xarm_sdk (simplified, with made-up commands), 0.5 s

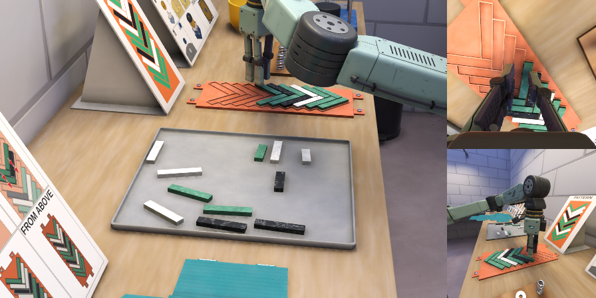R 693 -277 46, 0 0 -100, -60 -80 0, 21. Base. Camera 564 1111 586, 13 -88 -46, -99 -15 1
arm.set_servo_cartesian([693.4, -277.1, 46.0, 179.9, -0.1, -36.6])
arm.set_gripper_position(152)
base.move(0.0, 0.0, 0.0)

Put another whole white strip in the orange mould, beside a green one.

arm.set_servo_cartesian([670.5, -182.7, 62.4, 179.9, 0.1, 10.9])
